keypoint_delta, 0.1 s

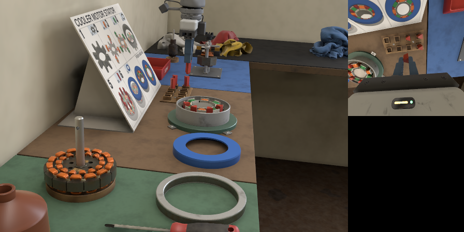R 57 261 1236, -1 100 1, 20 -1 98, 14. Camera 382, 2 34 94, 100 -5 0

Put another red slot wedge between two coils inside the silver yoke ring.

R513498465497500507506501491
